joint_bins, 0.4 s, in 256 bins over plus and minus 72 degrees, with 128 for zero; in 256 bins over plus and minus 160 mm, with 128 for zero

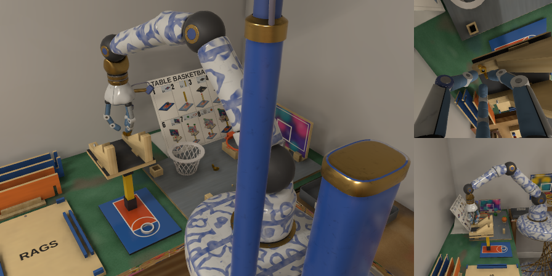R joints -7 36 16 79 -11 66 -107, 570 154 1045, -1 -1 -100, -67 75 -1, 21, tips 0 -19 146, 16 10 147, -16 9 146. Torso joints 585. Base. Camera -461 493 1657, 72 -45 -53, -52 -85 1

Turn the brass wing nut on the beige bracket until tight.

128 129 126 129 129 125 135 38 128 128 128 128 128 128 128 128 128 128 128 128 128
